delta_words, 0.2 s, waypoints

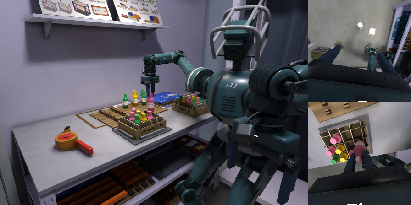R -22 296 1119, 1 100 0, 75 -1 67, 24. L 216 273 340, 0 100 0, -46 0 89, 110. Base. Camera 512, 0 29 96, 100 0 0

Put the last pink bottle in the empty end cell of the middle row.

R left 1 down 9 near 1 close 4 L right 0 B500500500
